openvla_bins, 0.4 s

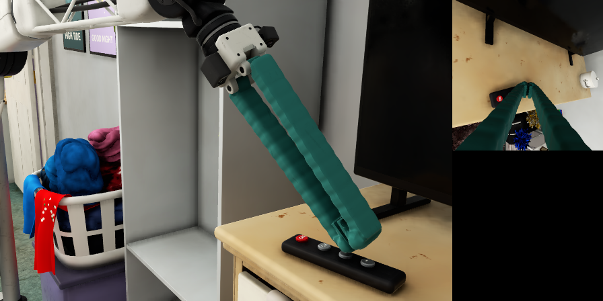R 169 104 625, 55 83 -13, 31 -35 -88, 0. Camera 318, 2 -97 -26

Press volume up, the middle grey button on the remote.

128 116 125 128 128 128 0
